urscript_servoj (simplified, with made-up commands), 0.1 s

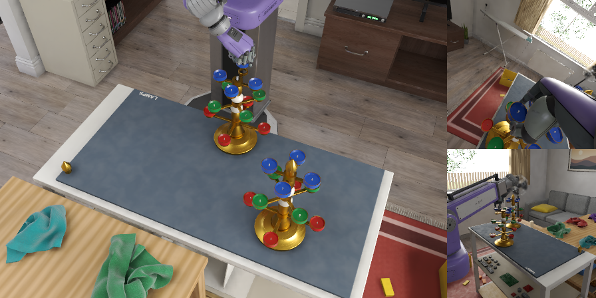R joints -28 102 61 38 -93 -57, 458 361 307, -17 -1 -98, -8 100 0, 17, tips 15 20 122, 15 71 123, 7 32 70, -8 29 64, -17 31 57. Torso joints 686. Base. Camera 1416 889 1163, -55 -35 -76, -53 85 0
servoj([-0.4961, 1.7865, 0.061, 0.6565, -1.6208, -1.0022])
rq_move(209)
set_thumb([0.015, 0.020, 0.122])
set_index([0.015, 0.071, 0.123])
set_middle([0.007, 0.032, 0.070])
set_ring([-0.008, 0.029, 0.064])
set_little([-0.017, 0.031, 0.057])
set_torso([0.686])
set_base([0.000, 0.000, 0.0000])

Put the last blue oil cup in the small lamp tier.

servoj([-0.4980, 1.7759, 0.063, 0.6548, -1.6226, -0.9989])
rq_move(250)
set_thumb([0.016, 0.035, 0.118])
set_index([0.017, 0.056, 0.120])
set_middle([0.007, 0.032, 0.071])
set_ring([-0.008, 0.029, 0.063])
set_little([-0.016, 0.031, 0.057])
set_base([0.000, 0.000, 0.0001])
